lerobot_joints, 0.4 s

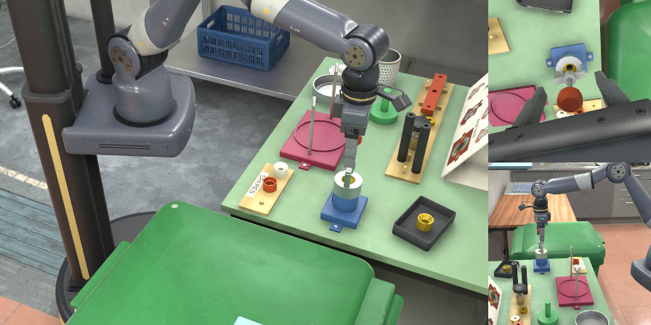R joints 32 46 54 -1 78 162, 549 -316 1024, 2 -2 -100, -23 -97 1, 76. Torso joints 510. Base. Camera 387 -1291 1768, -4 78 -63, 100 6 0
{"j1.pos": 31.8, "j2.pos": 46.5, "j3.pos": 53.5, "j4.pos": -0.6, "j5.pos": 78.2, "j6.pos": 161.7, "grip.pos": 69, "t1.pos": 509.6, "forward.pos": 0.0, "left.pos": 0.0, "turn_left.pos": 0.0}

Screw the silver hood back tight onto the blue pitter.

{"j1.pos": 31.9, "j2.pos": 36.6, "j3.pos": 61.3, "j4.pos": -0.6, "j5.pos": 69.2, "j6.pos": 161.6, "grip.pos": 69, "t1.pos": 509.5, "forward.pos": -0.1, "left.pos": 0.0, "turn_left.pos": 0.0}
